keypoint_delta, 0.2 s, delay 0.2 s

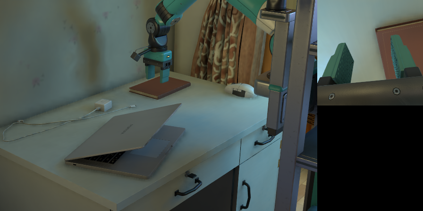R 4 594 1843, 0 100 0, -76 0 65, 56. Camera 690, 1 36 93, 100 -1 0

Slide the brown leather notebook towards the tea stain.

R511529595490500489515501512
